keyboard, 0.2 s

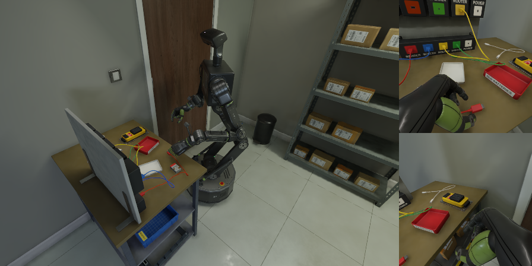R -154 788 1194, -29 71 -64, -91 -1 41, 19, tips 15 23 124, 15 71 125, 6 43 74, -10 41 66, -21 39 59. L -150 851 945, -42 78 47, 75 0 67, 18, tips 15 -24 124, 15 -70 126, 6 -44 74, -10 -41 66, -22 -39 60. Base. Camera 909, 2 60 80, 100 -3 0

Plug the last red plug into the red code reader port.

R> x1 L> f7 w1 x1
